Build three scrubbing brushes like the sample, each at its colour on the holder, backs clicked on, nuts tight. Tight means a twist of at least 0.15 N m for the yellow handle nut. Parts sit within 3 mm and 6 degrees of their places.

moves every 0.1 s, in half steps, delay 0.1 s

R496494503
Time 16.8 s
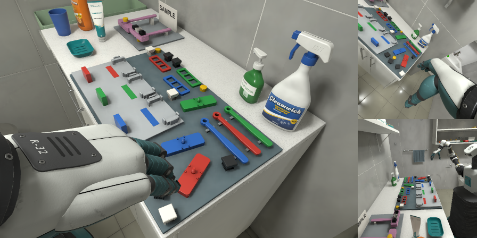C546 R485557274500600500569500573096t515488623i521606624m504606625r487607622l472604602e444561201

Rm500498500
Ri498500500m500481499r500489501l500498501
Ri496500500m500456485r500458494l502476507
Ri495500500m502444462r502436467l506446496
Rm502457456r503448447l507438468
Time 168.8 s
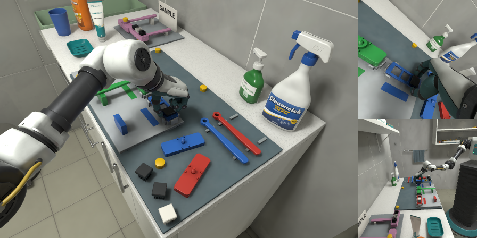C546 R500607364500600500582500557037t515520624i524573625m506573625r490540566l479539560e437569283

hold
hold
R496484498
R496472494
R497464479500502500500
R499466457500504500500
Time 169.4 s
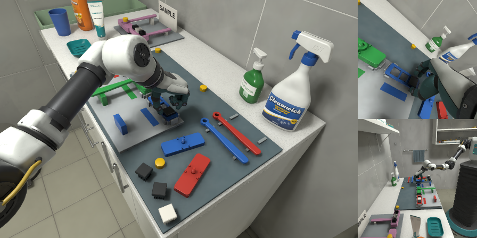C546 R500603363500600500582500557037t515520624i524573625m506573625r490540566l479539560e437569283

R500478428500506500500
R502490401500508500500
R501496380500508500500
R502496374500510500500
R501498371500510500500
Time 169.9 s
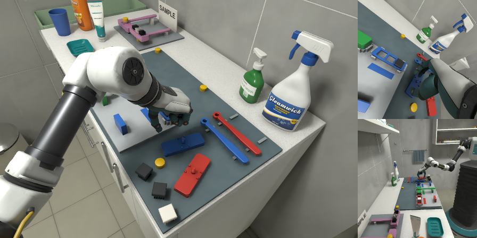C546 R500600341500600501586500551037t515520624i524573625m506573625r490540566l479539560e438580268

R501498371499510502500
R501498371497510501500
R502498369498510499500
R501502380500508500500
R502506396499508502500
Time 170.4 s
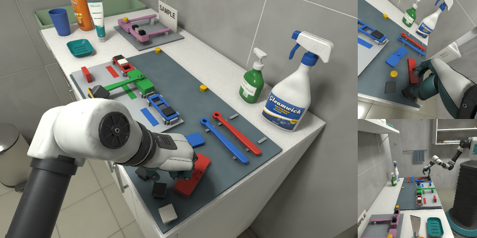C546 R501600307501600501590499544037t515520624i524573625m506573625r490540566l479539560e447587234

R499514424
R498518454499504502500
R497514483
hold
R498500504498500499500
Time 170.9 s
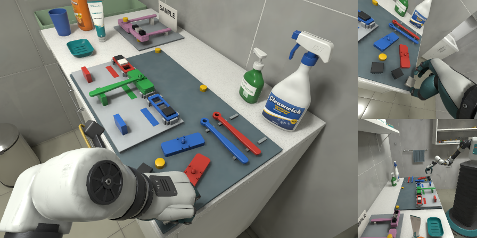C546 R501604293499600501592500540037t515520624i524573625m506573625r490540566l479539560e457578208

hold
hold
hold
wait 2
R498498504
hold
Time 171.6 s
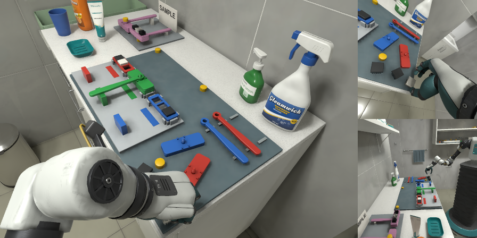C546 R501604293500600500592500540037t515520624i524573625m506573625r490540566l479539560e457579209

hold
R499498502
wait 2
R499502502
R498510504
R496520503
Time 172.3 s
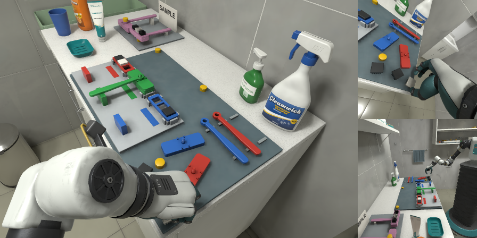C546 R501604293500600500592500540037t515520624i524573625m506573625r490540566l479539560e456579209

R496526503
R497524501
R497516501
R497508501
hold
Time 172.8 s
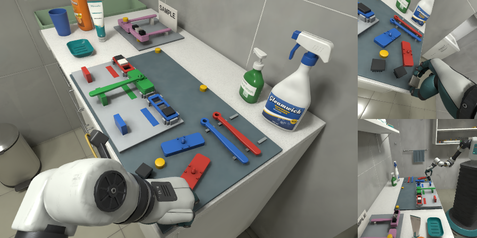C546 R501610294500600500592500540037t515520624i524573625m506573625r490540566l479539560e452582210

hold
hold
Rt500512500i500489500m500488500
hold
Rt500503500i500497500m500498500
Rt501509497i499498499m500498498r500500499l500500499
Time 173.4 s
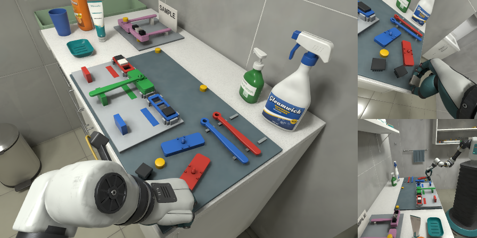C546 R501611294500600500592500540025t515526625i524566626m506566626r490540566l479539560e452582210

Rt502523492i498492497m499492495r500500497l501500497
Rt504533487i497485495m499485493
Rt503530488i498484494r500500497
Rt503530488i498482494m500484493r500500497l501500498
Rm500484494l501500498
